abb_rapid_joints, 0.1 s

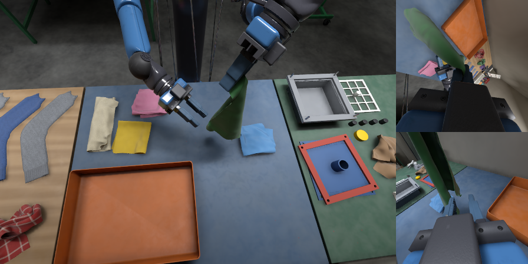R joints -17 -9 98 60 -41 -67, 490 40 221, 56 76 -34, 81 -59 0, 32. L joints -2 8 131 30 -108 67, 492 93 395, 40 -50 -77, 59 -50 63, 6. Torso joints 841. Base. Camera 738 10 704, -39 5 -92, 0 100 6
T_ROB_R: MoveAbsJ [-16.8,-8.7,97.6,59.9,-40.6,-67.2], vmax, fine, tool0;
T_ROB_R: g_MoveTo 31.6;
T_ROB_L: MoveAbsJ [-2.1,8.1,131.1,30.5,-108.2,67.1], vmax, fine, tool0;
T_ROB_L: g_MoveTo 6.2;
Set_torso [840.7];
Set_base [0.0,0.0,0.0];

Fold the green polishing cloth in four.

T_ROB_L: g_MoveTo 4.6;
